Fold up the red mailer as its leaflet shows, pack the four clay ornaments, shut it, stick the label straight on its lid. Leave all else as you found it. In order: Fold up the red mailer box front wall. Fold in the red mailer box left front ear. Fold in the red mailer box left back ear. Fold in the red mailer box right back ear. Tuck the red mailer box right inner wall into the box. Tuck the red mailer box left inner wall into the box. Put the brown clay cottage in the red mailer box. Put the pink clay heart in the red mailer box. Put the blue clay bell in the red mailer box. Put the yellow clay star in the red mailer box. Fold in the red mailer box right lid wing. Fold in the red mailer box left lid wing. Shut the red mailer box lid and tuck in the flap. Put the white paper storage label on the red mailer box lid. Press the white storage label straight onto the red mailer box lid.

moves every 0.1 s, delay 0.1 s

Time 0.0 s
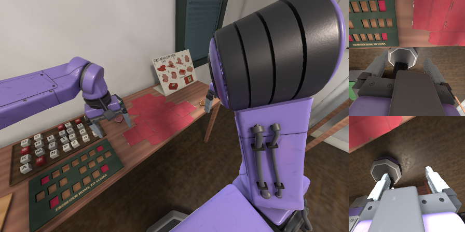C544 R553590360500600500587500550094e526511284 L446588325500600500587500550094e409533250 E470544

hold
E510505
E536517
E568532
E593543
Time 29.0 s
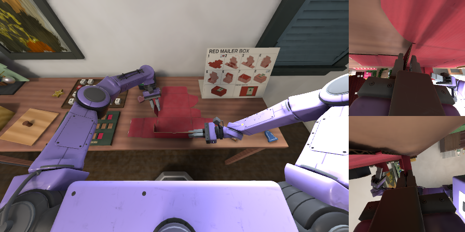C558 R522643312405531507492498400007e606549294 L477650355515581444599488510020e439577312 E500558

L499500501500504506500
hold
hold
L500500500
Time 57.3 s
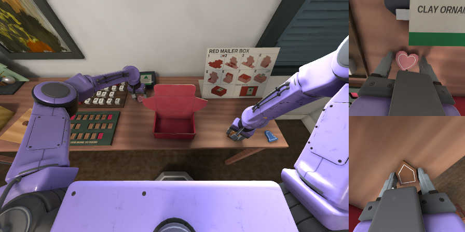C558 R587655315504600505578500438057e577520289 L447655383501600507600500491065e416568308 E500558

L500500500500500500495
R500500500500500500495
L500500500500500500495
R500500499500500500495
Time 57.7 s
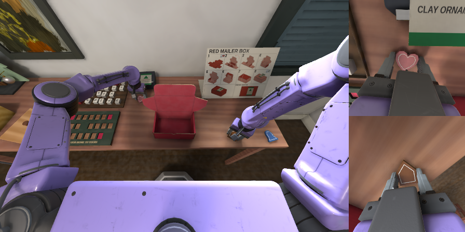C558 R587655315504600505578500438049e577520289 L447655383501600507600500491056e416568308 E500558

L500500500500500500495
hold
R500500500
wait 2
R499475500 L500488500
R497453501500499500500 L500476500
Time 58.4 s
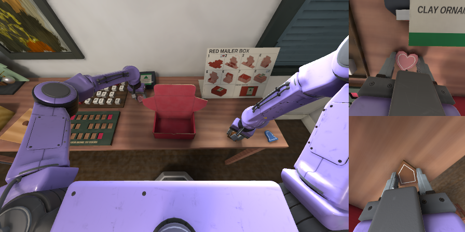C558 R587655315504600505578500438049e577520289 L447655383501600507600500491056e416568308 E500558

R486441502500495500500 L500465500
R471447503500490500500 L500461498
R452462506500484500500 L500462498
R437476510500479500500e473488482 L499464499
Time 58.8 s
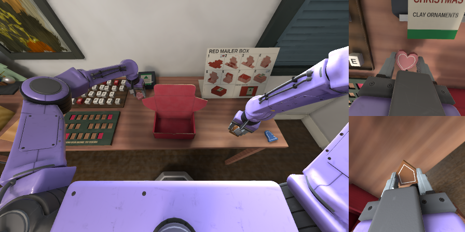C558 R582638316504600506582500443049e572510277 L447644383501600507600500491056e415563308 E500558

R427485512499476500500e472495491 L499466498
R422489512500475500500e472499497 L499467496
R420491511500476501500e471502500 L499472491
R419493511500478501500e470504503 L498478487
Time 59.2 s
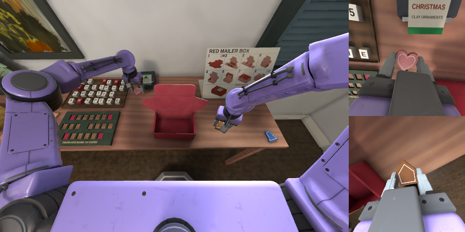C558 R559633320503600507594499466049e563506272 L447633382501600507600500491056e413556305 E500558

R418496512500481501500 L497485482e482490488
R418498512500484501500 L496490479
R422502511500486501500e470514512 L496494475
R428507509500488501500e478517519 L495498471
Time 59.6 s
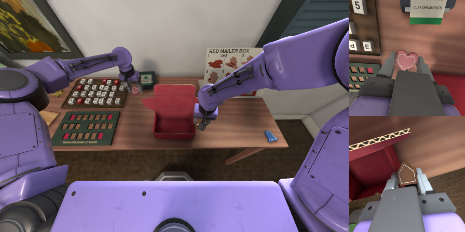C558 R534631324502600507599499486049e552508273 L446629377501600507600500491056e408552302 E500558

R443519507500491501500e483521526 L496502467
R460531506500494501500e487525530 L496505465500501500500
R476543504e488530533 L496506464
R488550502e490532534 L496506463
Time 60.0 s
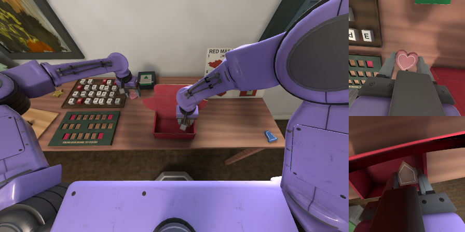C558 R517637326501600507600499496049e545514280 L445629367501600508600500490056e401550296 E500558

R495545500e492529528 L497504462
R498535500e495523521 L498503461
R500524500 L499502461
R500515500 L499501462
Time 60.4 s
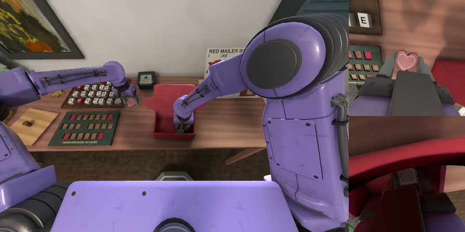C558 R515651327501600507600499496049e542523289 L443631354501600508599500490056e394548289 E500558

R500509499 L500501462
R500504500500500500510 L501500463
L502500464
R500500500 L503500467e487502484
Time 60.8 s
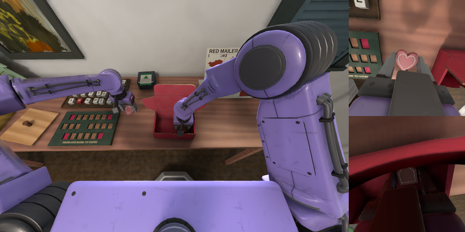C558 R515654327501600507600500496059e541526291 L443631342501600508599500490056e388547283 E500558

L503500476499501500500
hold
hold
hold
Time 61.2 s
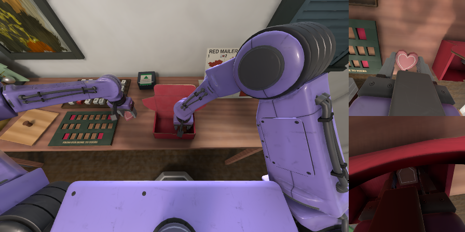C558 R515654327501600507600500496059e541526291 L444631335501600507599500489056e385548279 E500558

hold
R500499499500500501500 L506500495
R500495498500499501500 L513500490
R500478498 L519500486
